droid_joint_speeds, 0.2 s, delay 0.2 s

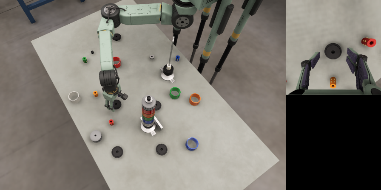R joints 37 90 -92 101 -90 89 -55, 725 116 41, 0 0 -100, 88 48 0, 78. Torso joints 617. Base. Camera 870 628 1117, -24 -38 -89, -83 55 -1

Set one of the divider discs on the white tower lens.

[0.00, -0.02, -0.03, 0.00, -0.03, -0.03, 0.00, 0.35, 0.000, 0.000, 0.000, 0.00]
